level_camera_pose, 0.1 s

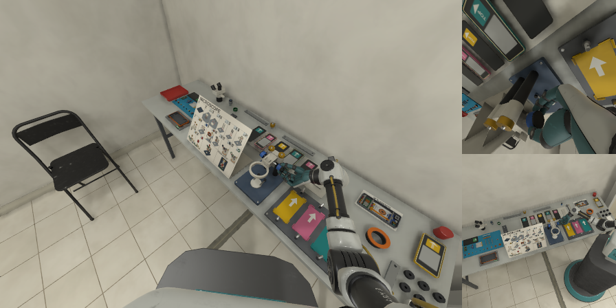R 234 638 461, -84 0 54, 0 100 0, 25, tips 16 25 124, 24 65 125, 7 66 125, -10 43 57, -22 41 52. Base. Camera 783, 0 76 65, 100 0 0
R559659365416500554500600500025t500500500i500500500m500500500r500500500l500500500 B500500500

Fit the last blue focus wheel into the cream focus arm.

R558659366415500553500600500010t501515496i499493498m500492497
